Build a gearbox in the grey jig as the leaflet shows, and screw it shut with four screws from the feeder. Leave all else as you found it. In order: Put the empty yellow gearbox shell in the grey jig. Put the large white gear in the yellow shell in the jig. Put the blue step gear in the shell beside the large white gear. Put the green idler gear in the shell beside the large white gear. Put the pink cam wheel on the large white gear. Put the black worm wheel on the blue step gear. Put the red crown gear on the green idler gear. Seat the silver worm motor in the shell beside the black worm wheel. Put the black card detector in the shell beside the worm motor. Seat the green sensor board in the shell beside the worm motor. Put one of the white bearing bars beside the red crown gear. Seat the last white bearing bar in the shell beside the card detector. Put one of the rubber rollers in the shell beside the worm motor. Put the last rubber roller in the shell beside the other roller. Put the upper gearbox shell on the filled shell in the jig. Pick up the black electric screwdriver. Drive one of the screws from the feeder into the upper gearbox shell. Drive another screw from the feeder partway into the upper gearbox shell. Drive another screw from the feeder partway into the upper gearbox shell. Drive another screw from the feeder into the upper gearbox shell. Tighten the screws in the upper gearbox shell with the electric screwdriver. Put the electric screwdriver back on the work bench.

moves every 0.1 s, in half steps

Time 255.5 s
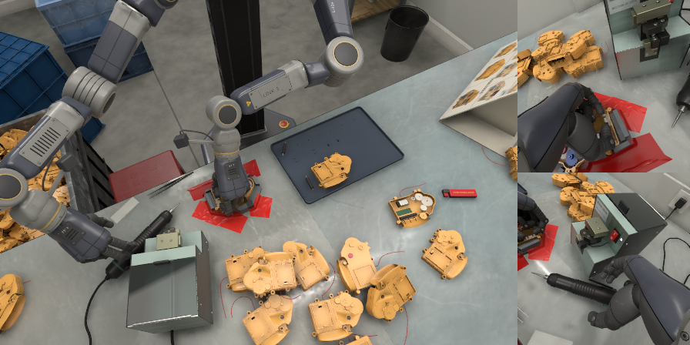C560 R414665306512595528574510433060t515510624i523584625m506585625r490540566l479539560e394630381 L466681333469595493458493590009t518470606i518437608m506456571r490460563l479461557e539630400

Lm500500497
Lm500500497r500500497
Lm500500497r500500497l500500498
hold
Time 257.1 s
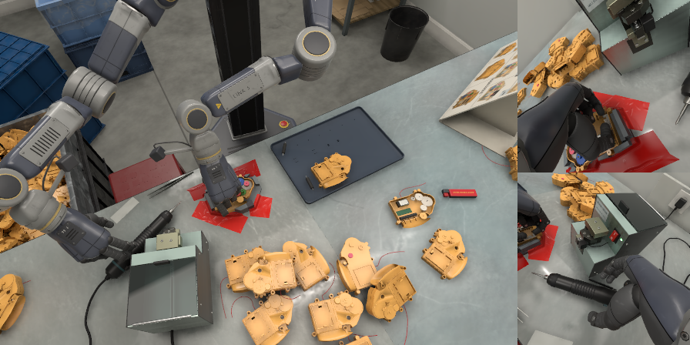C560 R414665306512595528574510433060t515510624i523584625m506585625r490540566l479539560e394630381 L466680333499600505456496590005t518468606i518439608m506456567r490459560l479460554e521621397

L499498504t500498499i500504498m500499498r500499499l500499499
Lt500498499m500499498r500499498l500499498
L503498503m500500497r500499497
Lt500498500i501504499l500499498
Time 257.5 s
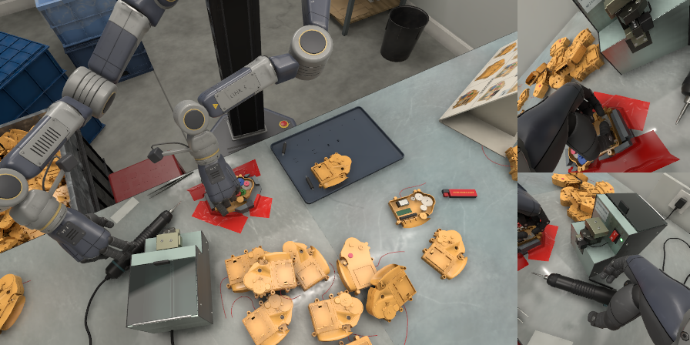C560 R414665306512595528574510433060t515510624i523584625m506585625r490540566l479539560e394630381 L466680333500600505456495590003t518465605i518441606m506455565r490458558l478459553e521620397

Lt500498500m500500498r500499498
L499500502t500499500
Li500503500m500500501r500500501l501500501
L499500504t500499500l501501501
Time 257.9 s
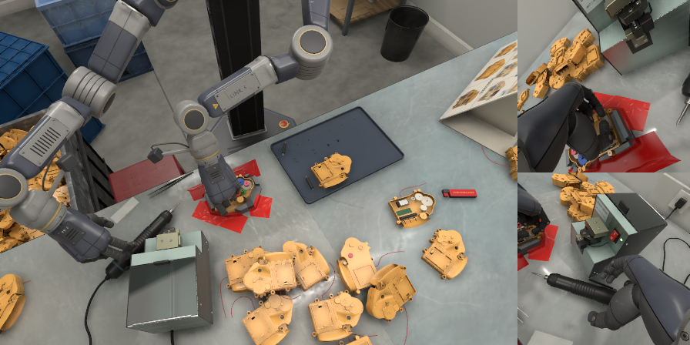C560 R414665306512595528574510433060t515510624i523584625m506585625r490540566l479539560e394630381 L466680333500600505456496590000t518464605i519442606m506455563r490457556l478458551e520620397

Li500503500m500500502
hold
Lm500500501
hold
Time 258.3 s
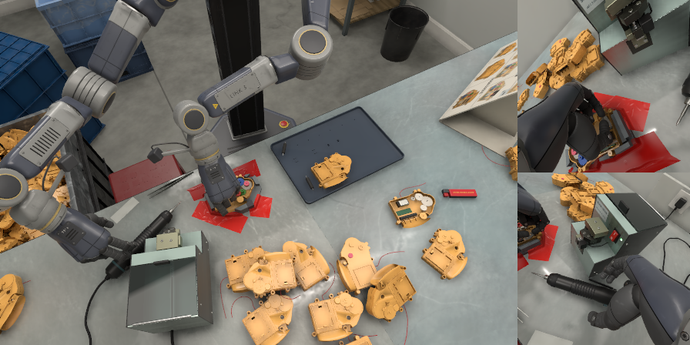C560 R414665306512595528574510433060t515510624i523584625m506585625r490540566l479539560e394630381 L466680333500600505456496590000t518463605i518442607m506455565r490458558l479459552e521620397

Ll500500501
hold
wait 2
L501502504
L501504504
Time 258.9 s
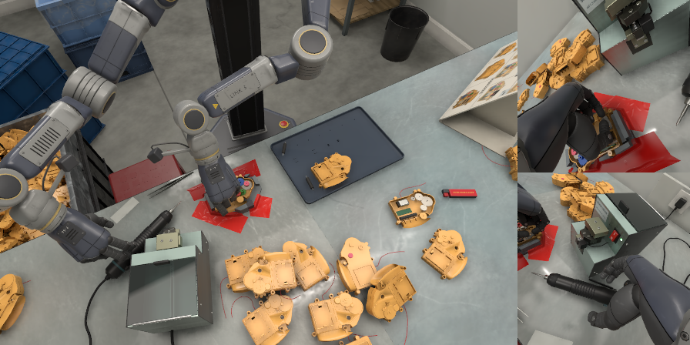C560 R414665306512595528574510433060t515510624i523584625m506585625r490540566l479539560e394630381 L466680333500600505456496590000t518463605i518442607m506456565r490458558l478459553e521620397

L500504502t500501500
L500504502i500502499
L501504504m500500501r500501501
L501504504
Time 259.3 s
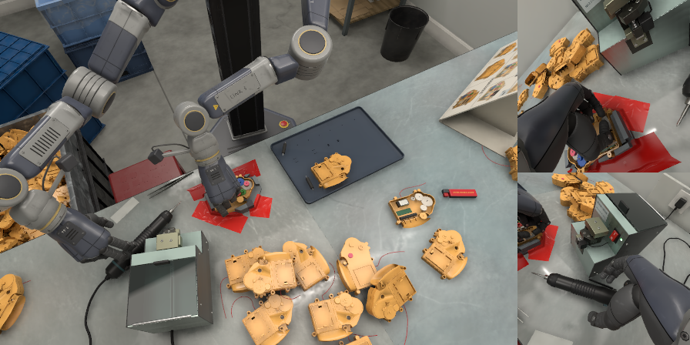C560 R414665306512595528574510433060t515510624i523584625m506585625r490540566l479539560e394630381 L466681333500600505456495590000t518464605i518442607m506456565r490458558l478459553e520620398

L500504502
L500504502t500501501m500500501r500500501l500500501
hold
Lt500500501i500502500m500500501
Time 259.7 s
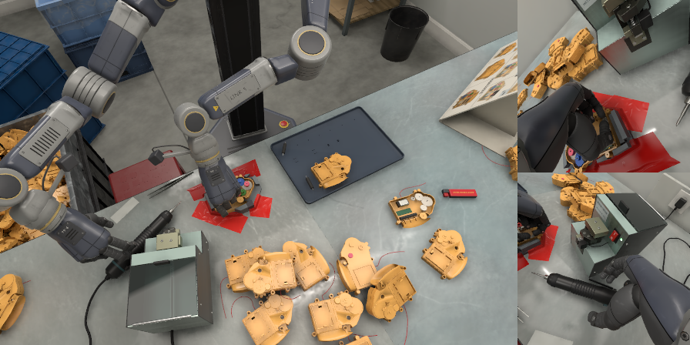C560 R414665306512595528574510433060t515510624i523584625m506585625r490540566l479539560e394630381 L466681333500600505456495590000t518464605i519443606m506456566r490458559l478459554e520621398

L502500501t500499500r500500501l501501501
Lm500500501
Li500501500
Lt500499500
hold
Lt500499500
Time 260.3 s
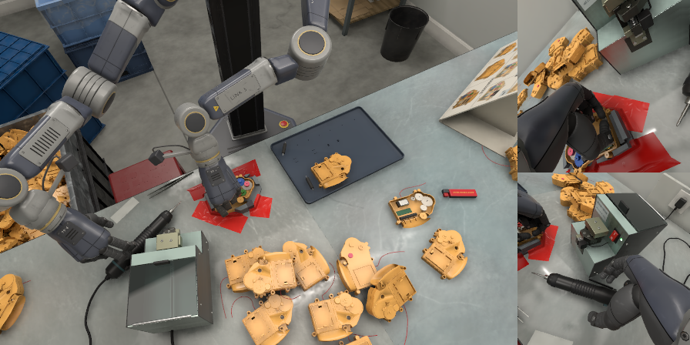C560 R414665306512595528574510433060t515510624i523584625m506585625r490540566l479539560e394630381 L466681333500600505456496590000t518463605i519445606m506456567r490458560l479460555e520621398

Li500501500
hold
Lm500500501
Lt500502500i500497501m500500502r500500502l500500502
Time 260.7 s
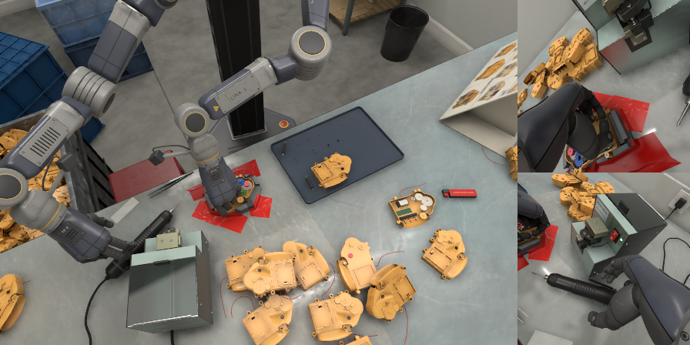C560 R414665306512595528574510433060t515510624i523584625m506585625r490540566l479539560e394630381 L466681333500600505456496590000t518463605i519445606m506456568r490458560l479460555e520621398

Lt500504501i499494501m500499504r500501505l500500503
Lt500505501i499493501
Li499494501m500500502r500501503
Li499495501m500500502r500500502l500500502
